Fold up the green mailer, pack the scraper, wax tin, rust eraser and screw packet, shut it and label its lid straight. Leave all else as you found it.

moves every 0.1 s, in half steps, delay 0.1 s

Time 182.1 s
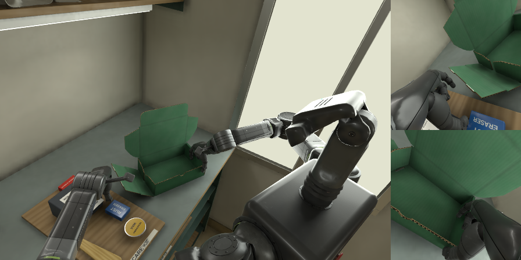C536 R526680436498600496444502583048t515504624i514590624m506544574r490540566l478539560e614625445 L446674389510598517526514404045t515494622i515412623m507456574r490460566l479461560e449630279

R503524503499498501500t498501500 L518498508501500499500
R503524500502500496500 L527502521504508499500
L534504531507516496500
Rt498502500 L538504536507520496500
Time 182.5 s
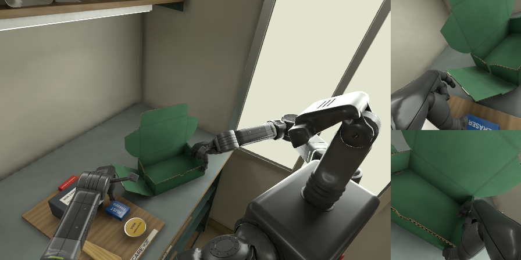C536 R526680436494600497444499583048t514503623i514590624m506544574r490540566l478539560e618627445 L450674391511598518524515404045t515494622i515412623m507456574r490460566l479461560e449630280

R504522502 L537506534509524495500
L531508531513530493500
Rt499502499m500500501 L521510529517534492500
L519510526520534492500
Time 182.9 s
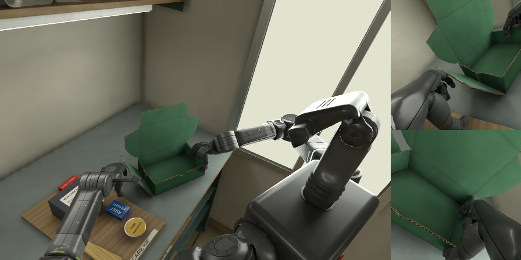C536 R526680436494600498444499583048t514503623i514590624m506544574r490540566l478539560e618627445 L457675396519595523507522403045t515494622i515412623m507456574r490460566l479461560e449634284

Rt499503499m499500501 L517508525519534494500
Rm499500501 L517506525519532494500
L515504525520530495500
Rt499503500 L513504523520528495500
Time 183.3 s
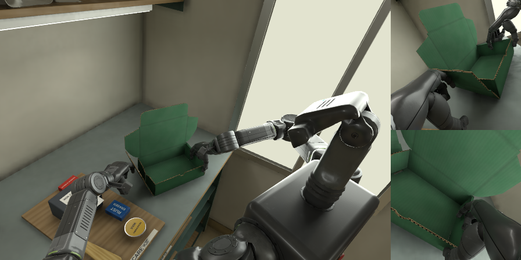C536 R526680437494600498444498583048t514504623i514590624m506543574r490540566l478539560e618627445 L461676401530591530487535407045t515494622i515412623m507456574r490460566l479461560e450639288

Rm500501501 L517500528520530498500
Rt498503500 L528492537520534501500
L539484543515528505500e504518551
L548482543507514505500i501499499e498500540
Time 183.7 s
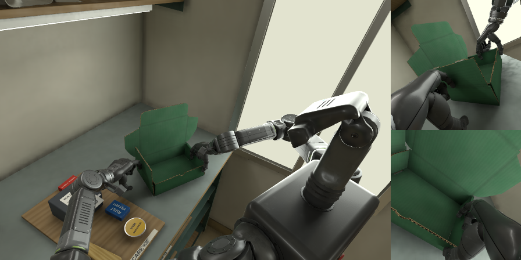C536 R526680436494600498444498583047t514504623i514590624m506543574r490540566l478539560e618627445 L466675407538586535468547418045t515494622i515413623m507456574r490460566l479461560e452647295

L549488539495498507500
L557502535483490511500i501492500
L548512529478484515500i501493501
L533514518481482515500i501495501
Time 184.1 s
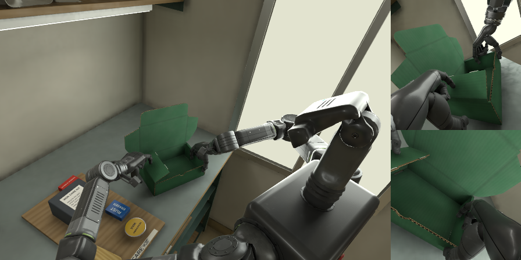C536 R526680436494600498444498583047t514504623i514590624m506544575r490540566l478539560e618627445 L475673413533589531467542415045t515494622i515412622m507456574r490460566l479461560e451645301

L519514509485482514500
L513514505487484512500t499500500
Rt499502500 L510514505488484511500i500501500
L506512503490482509500i500502500
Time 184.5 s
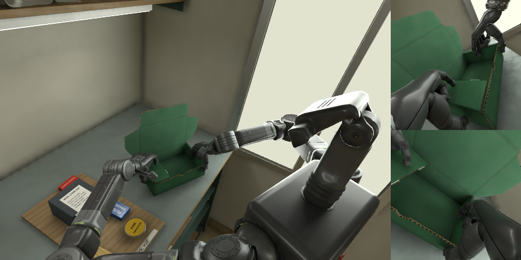C536 R526680436494600498444498583047t514504623i514590624m506544575r490540566l478539560e618627445 L478676414521594526474531408047t514494622i516408622m507456574r490460566l479461560e449640304

Rm501500500 L504512502490482507500t501501500i500503500
L501512499488482505500i499503500
Rt499502500 L503514497487478507500
L500512494486472508500i499504500
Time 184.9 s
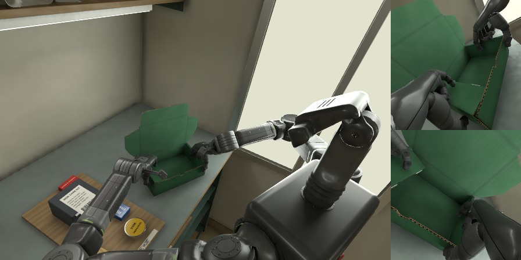C536 R526680436494600498444498583047t514504623i514590624m507543574r490540566l478539560e617627445 L479678413513597522485524404047t515495622i515409622m507456574r490460566l479461560e449639305

L499510493486468508500
L498508491487468509500t503500500i500504501
Rm499501501 L499502493491470502500t503500500m499500500
L493494490499472487500t503499499i499506500
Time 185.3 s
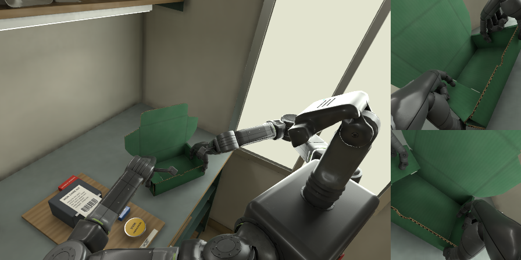C536 R526680436494600498444499583047t514504623i514590624m507543574r490540566l478539560e617627445 L479679412503599516503516401048t512495621i517408622m507456574r490460566l479461560e449640306

L491490490505478473500t502499499i497507500
L491494490513488469500i497508500
L492500494515498469500t503499500i497508500e499500457
L492502497517500471500t504498500i498508500e499498460
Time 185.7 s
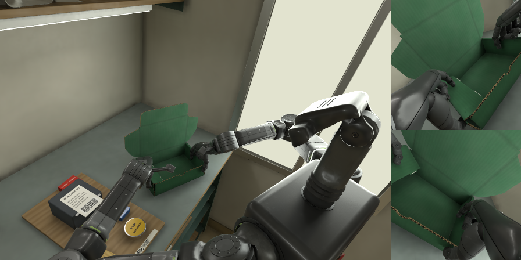C536 R526680436494600498444498583047t514504623i514590624m506544574r490540566l478539560e617627445 L478678410517596522516520403046t511494620i516410623m506456574r490460566l479461560e450641302

Rt499502501 L492502497518502470500t503497500
L493502498520502471500t501496499
L493502498517500477500t500496499
Rt500503500 L496502501509498486500
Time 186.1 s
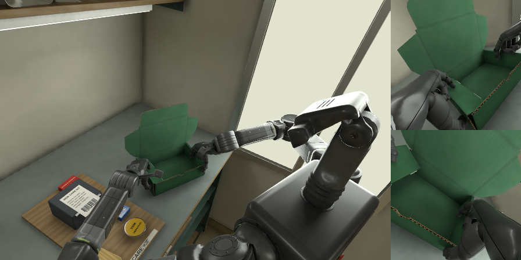C536 R526680436494600498444498583048t514504624i514590624m506544574r490540566l478539560e618627445 L478678409535588533519528406042t511492620i515413623m506456574r490460566l479461560e449641295

Lt501497499
Lt502497499
Lt502496499
hold
L498500510499502499500t502497500i499503499
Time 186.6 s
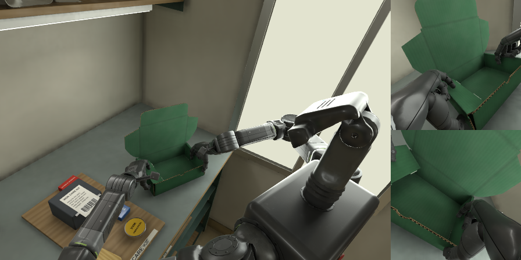C536 R526680436494600498444498583047t514504624i514590624m506544574r490540566l478539560e618627445 L478677409538585535520530407040t510489619i515413623m506456574r490460566l479461560e450641293

L498500515t502497500
L499506514493498504500t502498500
L501510510487490509500t503498500i499500500
L501514507482486513500t503499500
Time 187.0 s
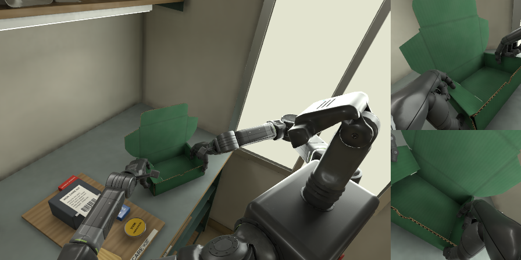C536 R526680436494600498444498583047t514504624i514590624m506544574r490540566l478539560e618627445 L477678410537587533519528406037t510488620i515416622m506456574r490460566l479461560e450641295

L500516506481484515500i499498501
Rm501500501 L500516506481486518500t502501500
L500516506481486520500i499498500m501500500
L498520504479486522500i499498500
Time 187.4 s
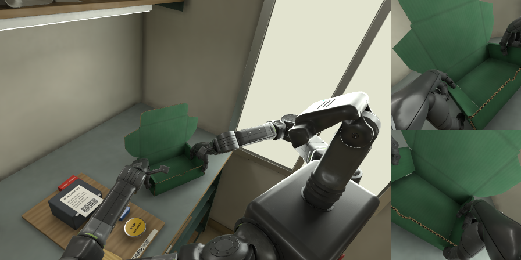C536 R526680436494600498444498583047t514504624i514590624m506544575r490540566l478539560e618627445 L477679411524593526525520405037t511488619i515414623m506456574r490460566l479461560e450642299

L498524504476484522500t501502501i499497500
L497526503478486520500t502501500i498497500
L497528503479488519500t502502501i497497500
Rt500502499m500500499 L497530503480488516500t502501500
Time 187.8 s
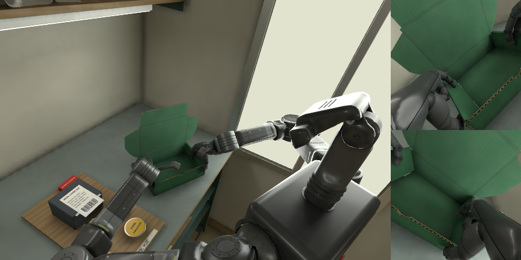C536 R526680436494600498443498582047t514505624i514590624m507544575r490540566l478539560e617627445 L477680411507598519530516406039t511489619i517413623m507457574r490460566l479461560e451643306

Rm499500499 L496532501478488518500t502502500i496497499
L497534503474490522500t502501500i495497499m499500501
L499538501471492527500i495496499m499500502
L499540501472496526500t502500500i494496500e511498553
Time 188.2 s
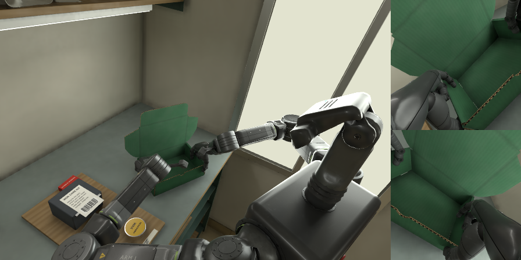C536 R526680436494600498444498583047t514505623i514590624m506544575r490540566l478539560e617627445 L477680411491599509533512406040t510490619i517412622m507457573r490460566l479461560e452643313

Rt499501500 L500540500472502520500t502500500i495497499e510496543
L500540500478506512500t502499500i497499500e506498527
L499536499483506505500m499499503
Rm500499499 L500536500486504499500
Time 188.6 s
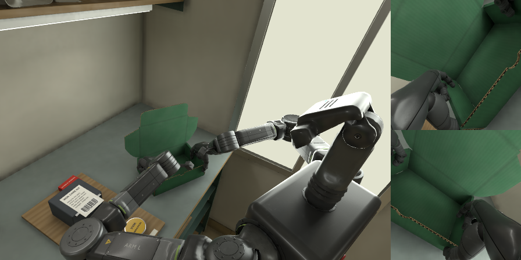C536 R526680436494600498444498583047t514505623i514590624m506544574r490540566l478539560e617627445 L477681411476597500530508405041t511490619i514411622m507457573r490460566l479461560e453641321

L500536500487502498500m499498504
Rm501499499
Li498500499
Rt500502500 Lm499498505
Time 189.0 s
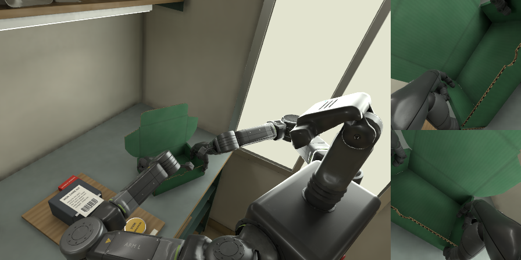C536 R526680436494600498444498583047t514505623i514590624m506544574r490540566l478539560e617627445 L477681411475597499528507404040t512489619i514411623m507457572r490460566l479461560e453641322

hold
Li498501500m499498506
R504518502 L500530497490504495500
R504510502t500503501 L500518497492514488500i499501500m499497506
R503502500e501490501 L500506497494520484500i499502500m499497507
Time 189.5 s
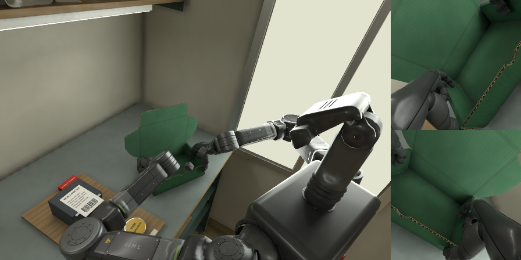C536 R526680436494600498443499582047t514505623i514590624m506544574r490540566l478539560e617627445 L477681411476597499527506404040t512489619i513410622m507457573r490460566l479461560e453641322

R502490496 L500492497498522483500t502504501
R502466493m500499499 L500468497499518487500t502505502i501501501m499498506
R500430494497500500500 L500434497500510492500i502500500
R506406503500496500500t501499499m499500501 L497410494500504494500t501502501m500501498
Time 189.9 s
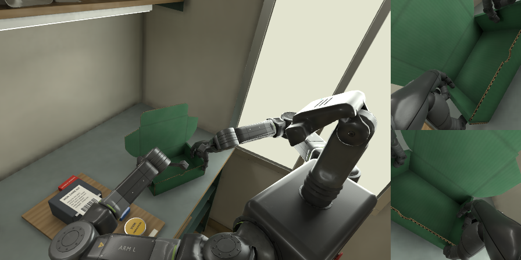C536 R526676436496600495444501583045t514507624i514590624m507543573r490540566l478539560e617625446 L477678411485599501514503401045t514493621i513412623m505455579r490460566l479461560e450639317

R521406516506488500500t501498499e531448504 L489408485499504496500t501501500m501502496
R533424530510480502500t501497499m500501501 L474418472499506493500m501502496
R541448541514474503500 L458432457499506487500
R545468546515470502500 L444446445499508484500
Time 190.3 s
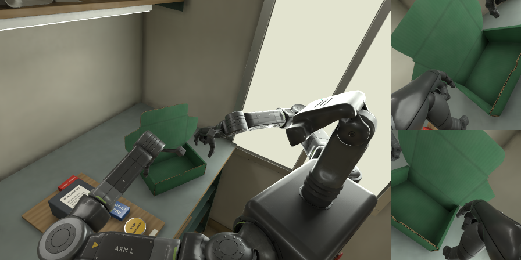C536 R531659440495600499436497577047t515505623i514590624m506543574r490540566l478539560e623616446 L473660407489599501511502401045t515495621i515412622m506457575r490460566l479461560e448631315

R545478546515470502500 L439456439498508483500m500500499e490470422
R543478547515470502500 L447466448498508486500t499500500
R546480547517470504500 L470480470
R546480547515468505500 L493494493500502497500
